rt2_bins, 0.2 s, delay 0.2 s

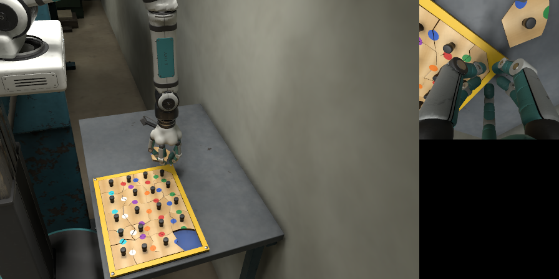R 448 -56 915, 0 0 -100, 97 -25 0, 27, tips 0 -21 147, 20 -7 147, 12 17 146, -13 18 146, -21 -7 146. Base. Camera 219 -977 1751, 31 73 -62, 94 -32 9

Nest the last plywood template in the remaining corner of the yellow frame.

0 128 155 127 128 128 116 212 128 128 128 128 128 128 128 128 128 128 128 128 128 128 128 128 128 128
